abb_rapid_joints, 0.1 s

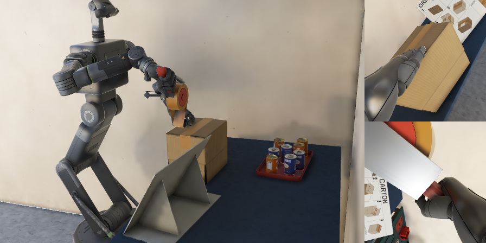R joints 83 62 -67 93 38 -65 -5, 604 -462 1207, 36 -69 -63, 92 39 10, 0, tips 38 65 102, 20 41 66, 6 40 65, -9 36 62, -23 34 59. L joints 53 14 -73 103 20 -73 52, 452 -82 950, 14 -7 -99, -87 48 -16, 30, tips 55 -104 74, 27 -143 97, 8 -154 101, -19 -148 92, -40 -122 85. Torso joints 378. Base. Camera 1307 -1850 1592, -40 87 -30, 91 41 -4
T_ROB_R: MoveAbsJ [83.2,62.3,-67.5,93.3,38.2,-65.2,-4.9], vmax, fine, tool0;
T_ROB_R: g_MoveTo 0.0;
T_ROB_R: Set_thumb [38.1,65.0,101.9];
T_ROB_R: Set_index [20.3,40.6,66.0];
T_ROB_R: Set_middle [5.7,39.9,65.1];
T_ROB_R: Set_ring [-9.3,35.6,61.7];
T_ROB_R: Set_little [-22.8,34.0,59.1];
T_ROB_L: MoveAbsJ [53.4,14.4,-73.4,103.3,20.4,-73.0,52.3], vmax, fine, tool0;
T_ROB_L: g_MoveTo 29.6;
T_ROB_L: Set_thumb [55.4,-104.0,74.0];
T_ROB_L: Set_index [26.7,-143.5,96.7];
T_ROB_L: Set_middle [8.4,-153.6,101.5];
T_ROB_L: Set_ring [-19.2,-148.0,92.5];
T_ROB_L: Set_little [-40.0,-122.5,85.4];
Set_torso [378.4];
Set_base [0.0,0.0,0.0];

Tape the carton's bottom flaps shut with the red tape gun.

T_ROB_R: MoveAbsJ [83.3,62.3,-67.2,93.3,39.0,-65.5,-4.7], vmax, fine, tool0;
T_ROB_R: Set_thumb [33.5,74.0,96.7];
T_ROB_R: Set_index [21.6,44.6,53.6];
T_ROB_R: Set_middle [5.7,46.7,57.0];
T_ROB_R: Set_ring [-10.3,40.6,49.8];
T_ROB_R: Set_little [-22.3,39.3,44.4];
T_ROB_L: MoveAbsJ [53.8,13.9,-73.5,101.7,23.0,-73.7,51.1], vmax, fine, tool0;
T_ROB_L: g_MoveTo 14.0;
T_ROB_L: Set_thumb [55.4,-104.0,73.9];
T_ROB_L: Set_index [26.7,-143.4,96.8];
T_ROB_L: Set_middle [8.0,-139.6,115.5];
T_ROB_L: Set_ring [-17.8,-145.5,96.1];
T_ROB_L: Set_little [-40.0,-122.5,85.5];
Set_base [-0.1,0.0,0.0];
